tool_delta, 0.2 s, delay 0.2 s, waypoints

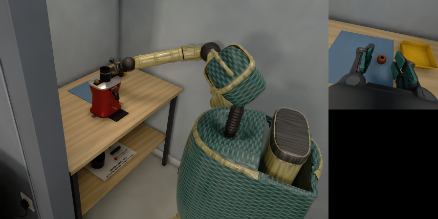R -280 896 1616, -63 63 45, 62 7 78, 56. Base. Camera 991, 6 57 82, 99 -10 0

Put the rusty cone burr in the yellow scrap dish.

R490504510501505489500 B500500499
